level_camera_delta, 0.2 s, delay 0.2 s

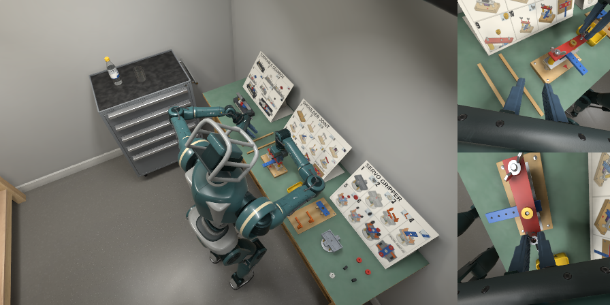R 205 1304 911, 0 100 0, 91 0 42, 14. L 71 1280 1086, 66 70 -25, -35 0 -94, 30. Base. Camera 1427, -5 80 60, 100 6 0

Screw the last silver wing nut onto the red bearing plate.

R501510500500500500486 L500500500 B500500500
